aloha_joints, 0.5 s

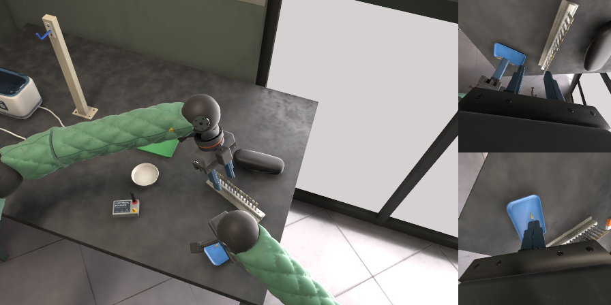R joints 49 62 -33 134 -103 100 -73, 607 -303 49, 29 14 -95, 70 64 31, 0. L joints 91 4 -75 80 -75 90 134, 734 -282 144, -21 -32 -92, 83 -55 0, 40. Torso joints 442. Camera 197 -321 993, 59 3 -80, 13 -99 5
[1.591, 0.074, -1.302, 1.394, -1.316, 1.565, 2.339, 0.36, 0.851, 1.077, -0.582, 2.332, -1.791, 1.752, -1.274, 0.00, 0.442]

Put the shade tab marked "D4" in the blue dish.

[1.591, 0.074, -1.302, 1.394, -1.316, 1.565, 2.339, 0.36, 0.809, 1.087, -0.598, 2.335, -1.824, 1.718, -1.283, 0.00, 0.442]
